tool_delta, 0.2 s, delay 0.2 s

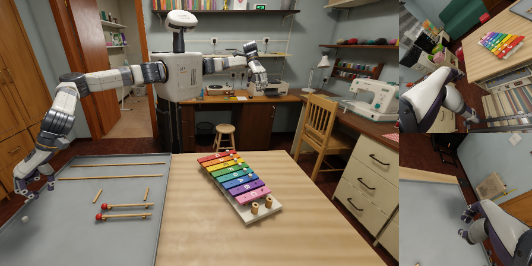R -496 411 420, 0 100 1, -69 1 -72, 23, tips 15 28 124, 24 66 125, 6 65 125, -10 40 66, -22 39 59. L 300 224 1013, 0 100 0, -26 0 96, 96, tips 15 12 123, 21 -106 124, 4 -106 125, -13 -107 122, -28 -104 102. Base. Camera 533, 0 45 89, 100 1 0

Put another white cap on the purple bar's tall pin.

R453568545499501512499t500500500i500500500m500500500r500500500l500500500 L500500500 B500500500
